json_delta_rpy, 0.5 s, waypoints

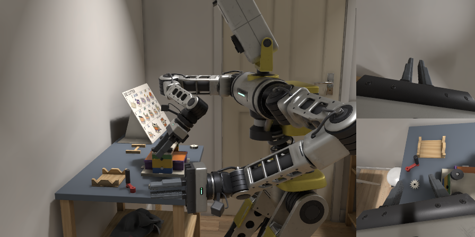R 396 -56 132, 68 1 -74, 2 -100 1, 63. L 429 369 169, 100 0 0, 0 0 100, 13. Base. Camera 457 1155 511, -11 -97 -21, -99 11 -2

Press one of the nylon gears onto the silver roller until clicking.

{"right": {"position": {"x": 2.3, "y": 16.2, "z": -76.8}, "rotation": {"roll": 0.6, "pitch": -2.3, "yaw": 4.9}}, "left": {"position": {"x": 0.1, "y": -0.2, "z": 0.1}}}
